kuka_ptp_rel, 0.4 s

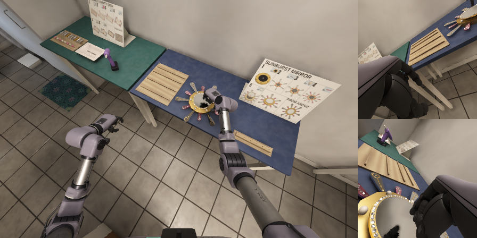R joints 33 1 63 37 -46 -43, 706 -184 68, 33 19 -92, 80 46 38, 0, tips 21 44 80, 20 47 124, 5 43 74, -11 40 66, -27 37 60. L joints -6 34 121 34 -64 3, 471 351 133, 14 -4 -99, -96 25 -15, 22, tips 15 -21 124, 23 -72 126, 5 -43 74, -11 -40 66, -27 -37 59. Torso joints 634. Base. Head 0 66. Camera 220 0 786, 41 0 -91, 0 -100 0

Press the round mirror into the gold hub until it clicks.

R: PTP_REL {A1 0.14, A2 0.08, A3 -0.68, A4 0.40, A5 0.42, A6 -0.52}
L: PTP_REL {A1 0.10, A2 -0.18, A3 -0.02, A4 -0.07, A5 -0.10, A6 -0.09}
L: GRIP(22.2)
